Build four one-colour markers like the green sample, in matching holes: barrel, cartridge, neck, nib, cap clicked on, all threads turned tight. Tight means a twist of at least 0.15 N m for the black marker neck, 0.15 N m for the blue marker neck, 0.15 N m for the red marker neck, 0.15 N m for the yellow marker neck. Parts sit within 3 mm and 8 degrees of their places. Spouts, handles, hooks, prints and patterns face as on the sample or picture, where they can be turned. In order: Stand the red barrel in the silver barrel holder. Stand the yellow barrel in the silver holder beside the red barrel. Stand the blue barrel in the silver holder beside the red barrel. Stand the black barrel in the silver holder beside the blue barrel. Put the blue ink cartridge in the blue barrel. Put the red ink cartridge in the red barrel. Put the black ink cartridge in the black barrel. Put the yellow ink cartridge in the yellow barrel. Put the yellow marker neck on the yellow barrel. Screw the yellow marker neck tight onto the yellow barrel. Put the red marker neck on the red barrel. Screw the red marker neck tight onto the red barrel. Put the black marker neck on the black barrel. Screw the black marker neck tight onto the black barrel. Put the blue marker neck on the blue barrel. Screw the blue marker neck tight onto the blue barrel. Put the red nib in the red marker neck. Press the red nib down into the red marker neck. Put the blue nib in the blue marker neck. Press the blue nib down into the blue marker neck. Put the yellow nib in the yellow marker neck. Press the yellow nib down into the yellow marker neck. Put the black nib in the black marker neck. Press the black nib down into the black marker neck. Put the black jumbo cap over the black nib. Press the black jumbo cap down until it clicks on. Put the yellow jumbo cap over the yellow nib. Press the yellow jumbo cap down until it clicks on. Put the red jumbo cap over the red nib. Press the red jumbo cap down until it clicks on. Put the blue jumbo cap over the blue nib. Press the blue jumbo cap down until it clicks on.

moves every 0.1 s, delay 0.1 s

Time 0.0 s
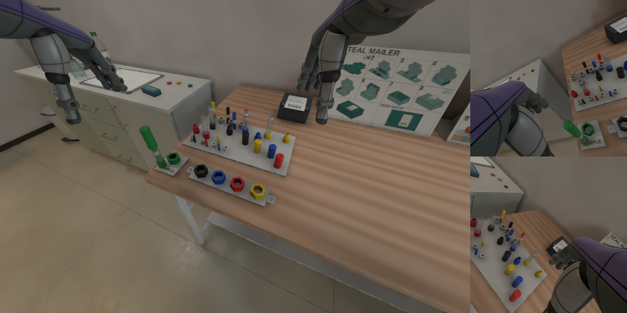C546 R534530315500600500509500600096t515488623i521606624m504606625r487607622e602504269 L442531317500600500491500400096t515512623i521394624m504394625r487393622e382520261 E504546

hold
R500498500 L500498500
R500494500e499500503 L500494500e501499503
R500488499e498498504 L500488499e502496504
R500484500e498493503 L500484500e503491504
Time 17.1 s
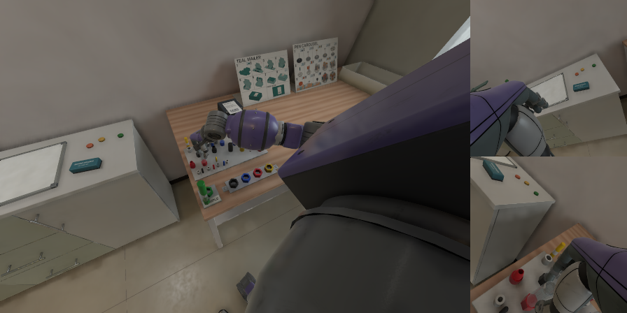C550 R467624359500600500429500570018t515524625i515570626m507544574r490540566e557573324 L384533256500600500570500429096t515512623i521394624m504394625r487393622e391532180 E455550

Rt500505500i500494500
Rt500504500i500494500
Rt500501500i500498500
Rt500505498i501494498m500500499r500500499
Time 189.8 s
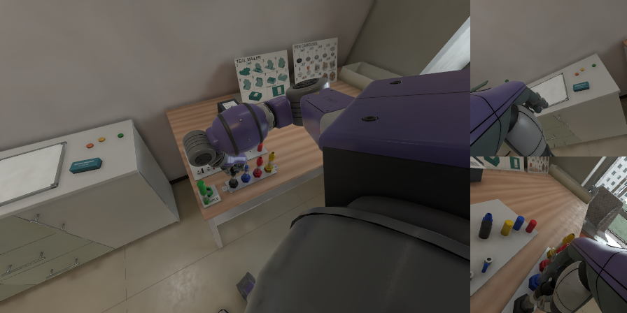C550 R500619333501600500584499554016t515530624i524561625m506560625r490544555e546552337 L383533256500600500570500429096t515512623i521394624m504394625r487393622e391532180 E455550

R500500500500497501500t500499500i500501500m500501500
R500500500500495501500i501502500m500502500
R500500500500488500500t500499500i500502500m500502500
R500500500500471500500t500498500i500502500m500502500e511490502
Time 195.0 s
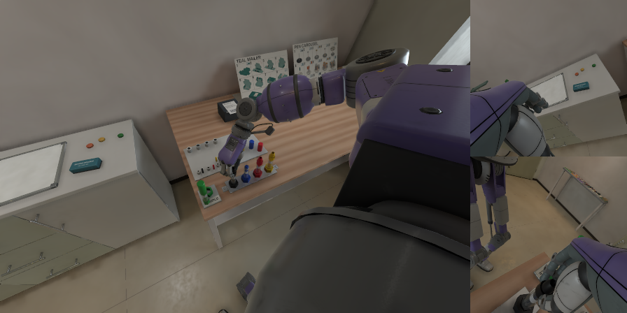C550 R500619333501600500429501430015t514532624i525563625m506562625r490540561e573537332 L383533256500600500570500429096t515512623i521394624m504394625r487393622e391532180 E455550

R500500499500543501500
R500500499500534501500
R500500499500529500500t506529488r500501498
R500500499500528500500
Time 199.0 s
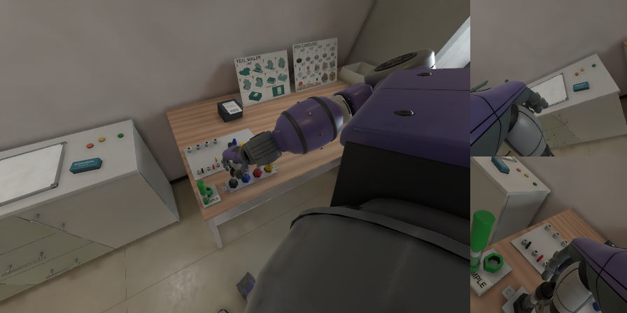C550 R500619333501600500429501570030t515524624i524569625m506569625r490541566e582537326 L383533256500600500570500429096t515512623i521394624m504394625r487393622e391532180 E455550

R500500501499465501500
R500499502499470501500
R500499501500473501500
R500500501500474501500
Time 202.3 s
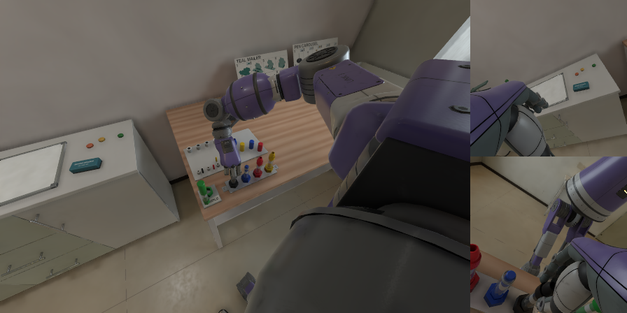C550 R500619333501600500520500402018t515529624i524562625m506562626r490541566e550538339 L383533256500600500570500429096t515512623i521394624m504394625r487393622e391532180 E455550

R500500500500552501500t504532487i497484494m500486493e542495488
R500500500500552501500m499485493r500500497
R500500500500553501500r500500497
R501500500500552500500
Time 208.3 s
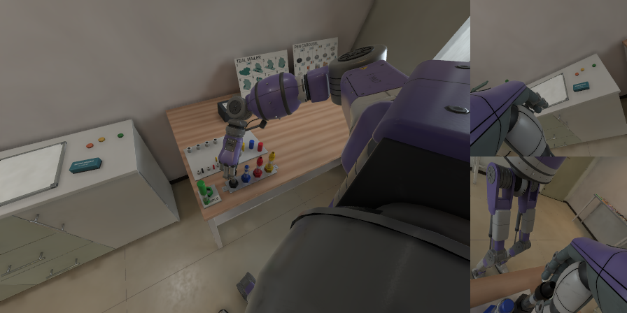C550 R500619333499600500473500404030t515524624i524570626m506569625r490541566e565537335 L384533256500600500570500429096t515512623i521394624m504394625r487393622e391532180 E455550

R500501500500446499500e460502509
R501501500501448500500
R500501500501448500500e466498505
R500501500501457499500
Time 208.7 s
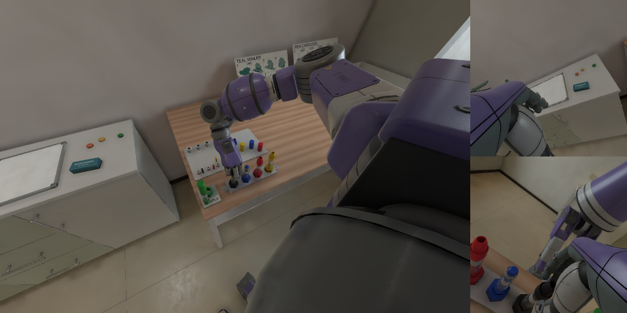C550 R500619333499600499550500413030t515524624i524570626m506569625r490541566e548538339 L384533256500600500570500429096t515512623i521394624m504394625r487393622e391532180 E455550

R500500501501469499500
R500500501500484500500
R500500500500494500500
hold
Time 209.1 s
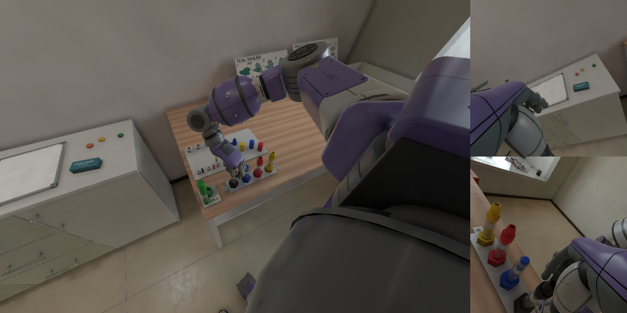C550 R500619333500600499580500439030t515524624i524570626m506569625r490541566e541537340 L384533255500600500570500429096t515512623i521394624m504394625r487393622e391532180 E455550

hold
R500501500501501500500t500502500i500497500m500498500
R500501500501503500500t500505500i500494500m500495500
R501500500500506500500i500494500m500495500
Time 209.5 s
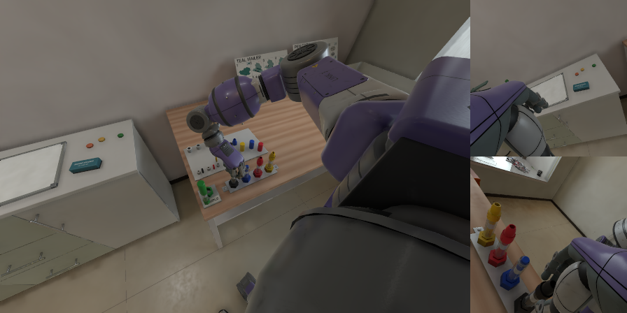C550 R500619333500600500579500439028t515525624i524568626m506568625r490541566e541537340 L384533255500600500570500429096t515512623i521394624m504394625r487393622e391532180 E455550

R501500500500511500500t500504500i500494500m500495500
R500500500500527500500t500504500i500494500m500495500e512499499
R500500500500544500500t500499500i500496500m500495500
R500500500500551500500t501501500m500499500
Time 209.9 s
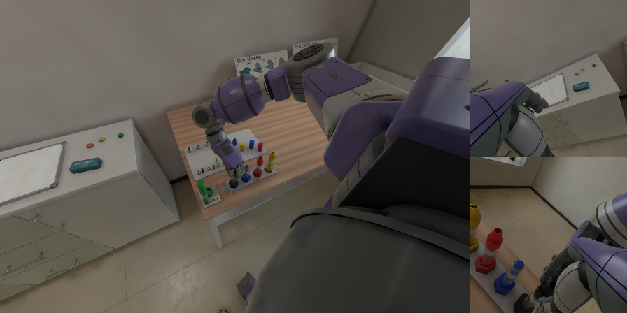C550 R500619333500600501556500417019t514529625i524562626m506563626r490541566e544537340 L384533256500600500570500429096t515512623i521394624m504394625r487393622e391532180 E455550

R501501500500551501500t502514496i498493497m499495497r500500499e536500494
R500500501500552501500t504527491i498489496m499490495r500500497
R500500500500553501500t505534486i497484494m499486493
R500500500500552501500t504531487i497484494r500500497
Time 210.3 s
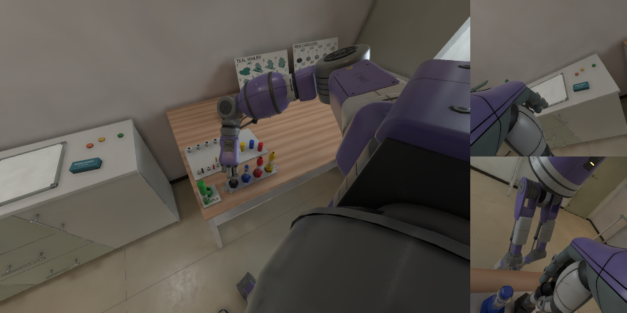C550 R500619333501600500480501402016t514531624i524561626m506561625r490541564e559537337 L384533255500600500570500429096t515512623i521394624m504394625r487393622e391532180 E455550

R500500500500552501500t504531487i496482493m500485493r500500497e540493483
R500500500500552500500
R500500500501550500500r500500497
R501500499501542501500
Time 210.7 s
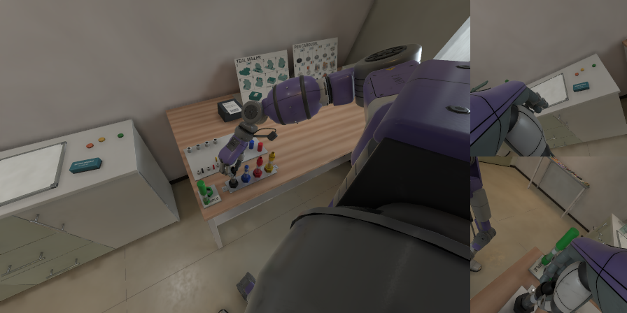C550 R500620333501600500416501445015t514531624i524561626m507562625r490541561e576535330 L384533256500600500570500429096t515512623i521394624m504394625r487393622e391532180 E455550

R501500499500533501500r500501497
R500500499500529501500
R500500499500528500500
R500500499500527500500t505531487r500501498
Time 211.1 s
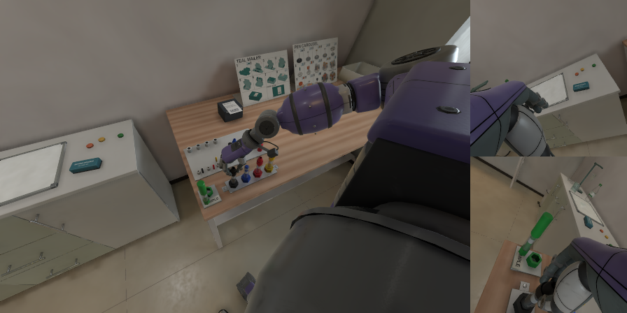C550 R500620333500600500400500493015t514531624i524561626m507562625r490542558e585534324 L384533256500600500570500429096t515512623i521394624m504394625r487393622e391532180 E455550

R500500500500526500500
R500500500500525500500
R500500500500527500500
R500500500500532500500
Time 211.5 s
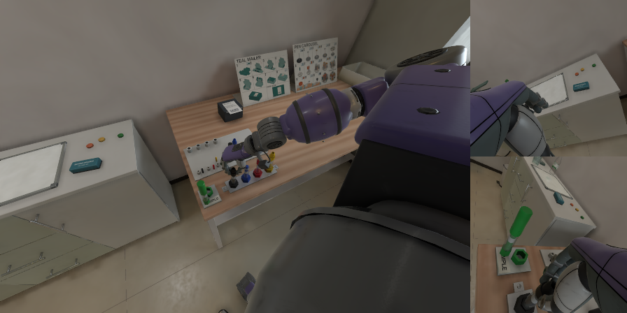C550 R500620333501600500405501532015t514531624i524561626m507562625r490543556e588534322 L384533256500600500570500429096t515512623i521394624m504394625r487393622e391532180 E455550

R500500501501536500500
R499500501501540500500
R499500500500547500500e468511521
R499500500500552500500
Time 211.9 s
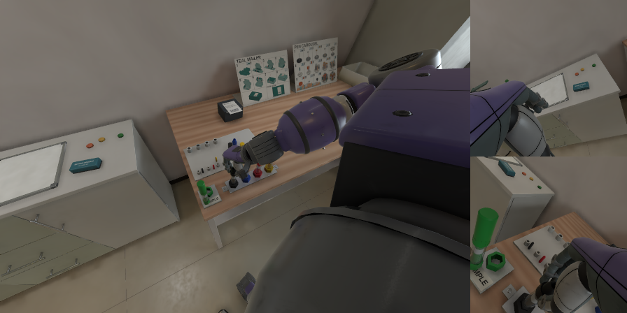C550 R500620333500600500439500579015t514531624i524561626m507562625r490543556e583536325 L384533256500600500570500429096t515512623i521394624m504394625r487393622e391532180 E455550

R499500501500552500500e449515524
R500500500500554499500
R500500500500554499500
R500500500500553499500e454517509
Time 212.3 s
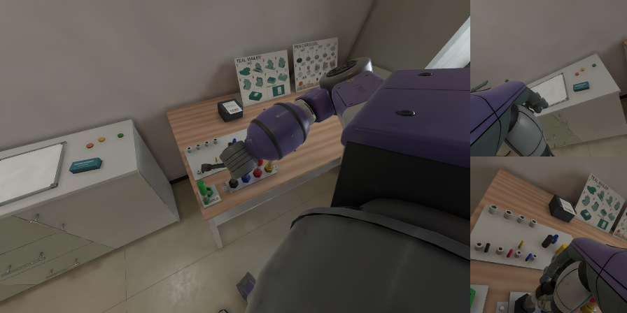C550 R500619333499600500513500599015t514531624i524561626m507562625r490543556e564542335 L384533255500600500570500429096t515512623i521394624m504394625r487393622e391532180 E455550

R500501500500553499500
R499500499500547499500
R500500499499535499500
R500500500499522499500t506531487r500501500e489503500
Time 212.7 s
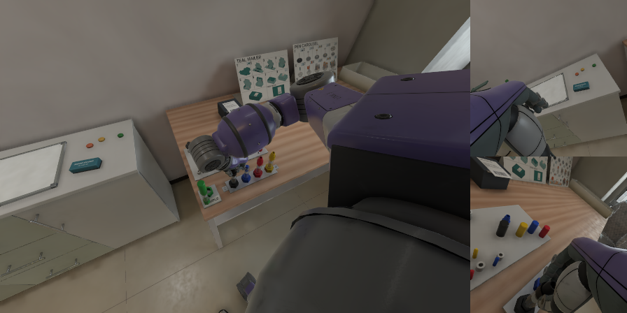C550 R500619333500600501576500565015t514531624i524561626m507562625r490543556e549549337 L384533255500600500570500429096t515512623i521394624m504394625r487393622e391532180 E455550

R500500500500510499500
Rt506529488i497484494m498486494
Rt505522492i498487495m499489495
hold
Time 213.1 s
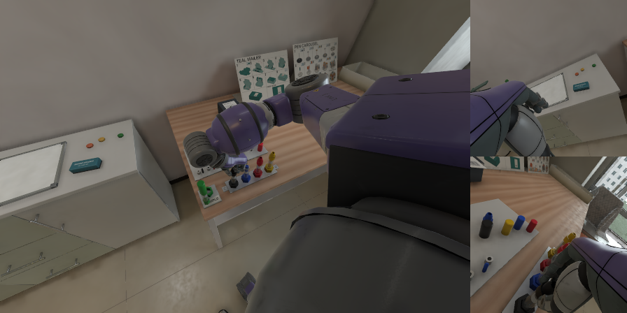C550 R500619333501600501584499554015t514531624i523561626m506561625r490543556e546551337 L384533255500600500570500429096t515512623i521394624m504394625r487393622e391532180 E455550

Rt502513497i499493498m500494498
R500500500499499501500t499502500i499499500m500499500
R500500500499496501500t499500500i499501500m500501500
R500500500500493500500t499499500i499501500m500502500
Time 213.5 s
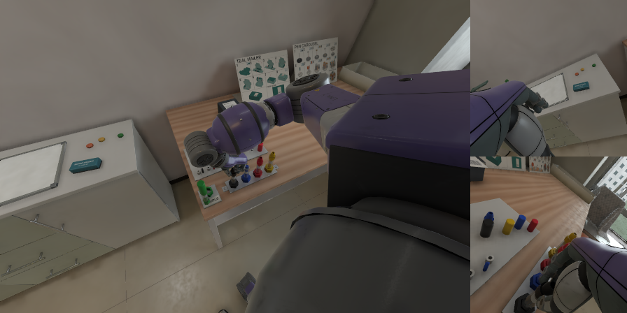C550 R500619333500600500584500554017t515529625i524561626m506562625r490543556e546550337 L384533255500600500570500429096t515512623i521394624m504394625r487393622e391532180 E455550

R500500500500483500500t500499499i500502499m500502499
R499500500500466500500t500498499i500502499m500503499
R500500500500453500500t500494500i500508500m500507500r500498503e524486499
R501500500500448500500t500495500i500506500m500507500r500497506
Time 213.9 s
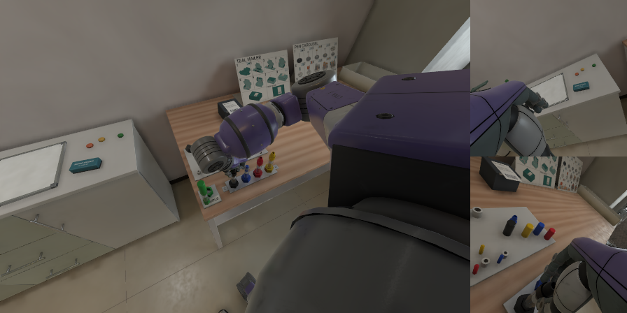C550 R500620333500600500557500582023t514527624i524564625m506565625r490543556e549549337 L384533255500600500570500429096t515512623i521394624m504394625r487393622e391532180 E455550

R500500500500448501500t501498500m500503500r500497507
R500500499500447501500r500499506
R500499500500447500500r500500504
R501500500500448500500
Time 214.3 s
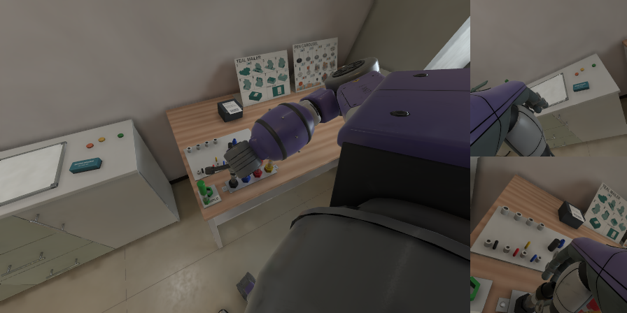C550 R499620333500600500481501598031t515524624i524570625m506570625r490540564e567542334 L383533256500600500570500429096t515512623i521394624m504394625r487393622e391532180 E455550

R501500500500449501500
R501500500499452501500r500500501
R501500500499456501500
R500500501500463501500
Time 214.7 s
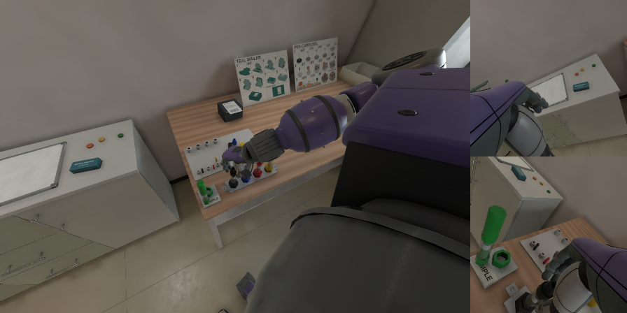C550 R500620332501600500424501565031t515524624i524570625m506569625r490540565e584536325 L383533256500600500570500429096t515512623i521394624m504394625r487393622e391532180 E455550

R500500502500472501500
R500500502499475501500
R500499501500475500500
R500499501500474500500
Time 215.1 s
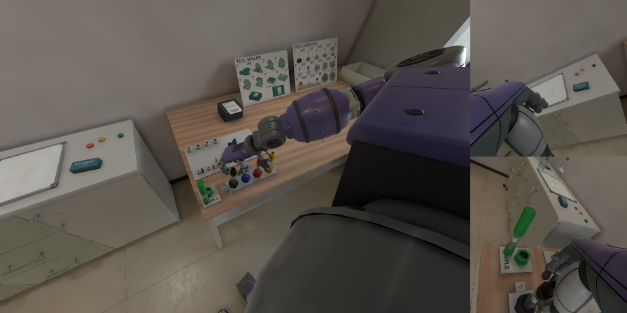C550 R500620333500600500402500518031t515524624i524570625m506569625r490540566e588534322 L383533256500600500570500429096t515512623i521394624m504394625r487393622e391532180 E455550

R499500501500473500500
R499500500500473500500
R500500499500473500500
R500500500500466500500e482501513
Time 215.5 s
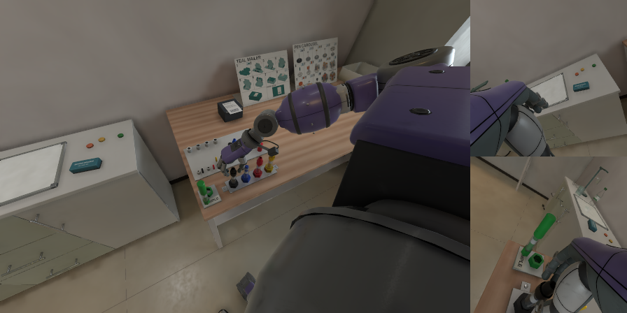C550 R500620333500600500402501478031t515524624i524570625m506569625r490540566e585534324 L383533256500600500570500429096t515512623i521394624m504394625r487393622e391532180 E455550

R500501499500457500500
R499499500500451500500
R499500500499448500500e461503520
R499500500499447500500
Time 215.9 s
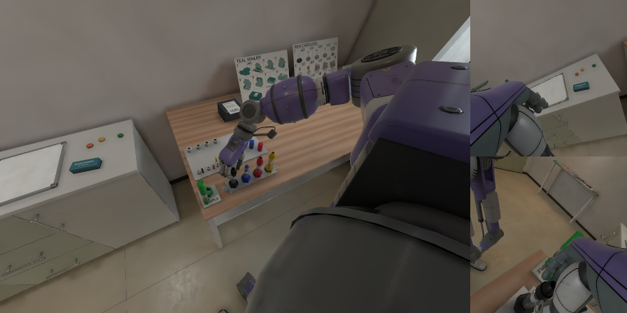C550 R500620333500600500437500423031t515524624i524570625m506569625r490540566e575536331 L384533256500600500570500429096t515512623i521394624m504394625r487393622e391532180 E455550

R500500500500447500500
R501501499501447499500e457501513
R500500500501447499500
R500500501501447499500
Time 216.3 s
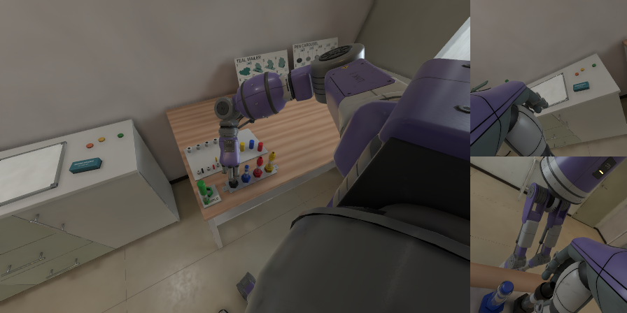C550 R500619333499600500511500401031t515524624i524570625m506569625r490540566e557537338 L384533255500600500570500429096t515512623i521394624m504394625r487393622e391532180 E455550

R500501500501448499500e465498505
R500501500501455500500
R500500500500467500500
R501500500500482499500
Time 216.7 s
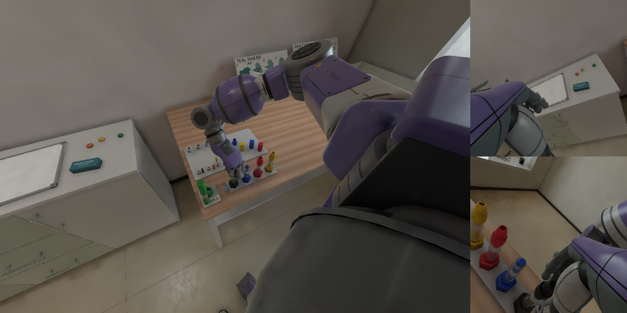C550 R500619333499600500573500432031t515524624i524570625m506569625r490540566e543536340 L384533255500600500570500429096t515512623i521394624m504394625r487393622e391532180 E455550

hold
hold
Ri500499500
R500500500501503500500t500504500i500495500m500496500
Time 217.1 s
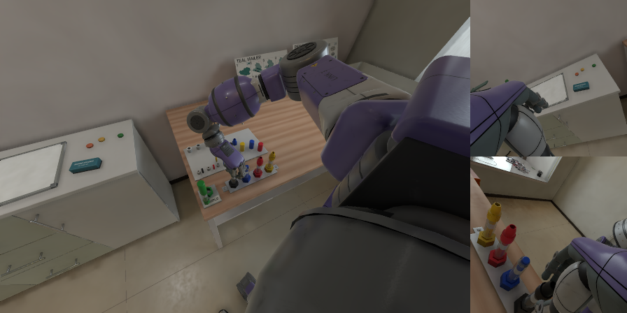C550 R500619333500600500580500439031t515524624i524570625m506569625r490540566e540536340 L384533255500600500570500429096t515512623i521394624m504394625r487393622e391532180 E455550

R499500500501506500500
R500501500500511500500i500495500
R500501500500528501500t500503500i500495500m500496500e514500499
R500500500500545501500t500503500i500495500
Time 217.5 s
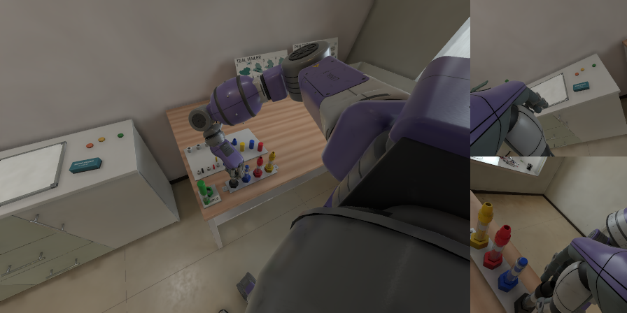C550 R500620333500600500570500428022t515528624i524564625m506566625r490540566e541537340 L384533255500600500570500429096t515512623i521394624m504394625r487393622e391532180 E455550

R500499501500553500500t500503500i500497500m500496500
R501500500499554500500t500499500i500500499m500496500e538499493
R501500500500554501500t501505499i499496499m500499500
R500500500500555501500t502518495i499490497m500494497r500500498
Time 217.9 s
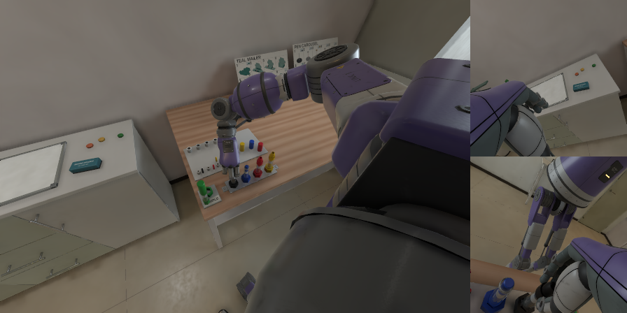C550 R500620333500600500497500400020t515528624i524562625m506562625r490540566e554537338 L384533256500600500570500429096t515512623i521394624m504394625r487393622e391532180 E455550

R500500500500554501500t503529489i498485495m500489494r500500497
R500500500500554501500t504532487i497484494m499486493
R500500500500551501500i496483493r500500497
R501500500500549500500r500500497
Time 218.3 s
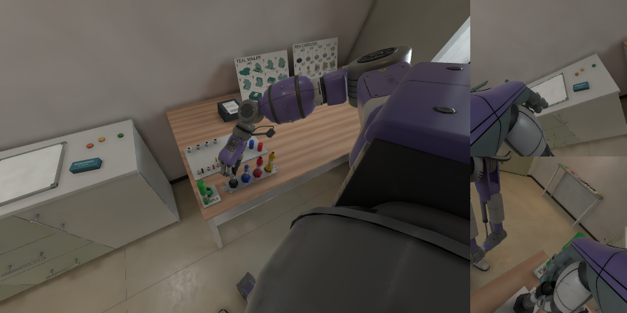C550 R500620333501600500425501434015t515531624i524561625m506562624r490540563e573536331 L383533256500600500570500429096t515512623i521394624m504394625r487393622e391532180 E455550

R500500499500541500500
R500500499500532501500r500500497
R500500500500527501500
R500500500500526500500
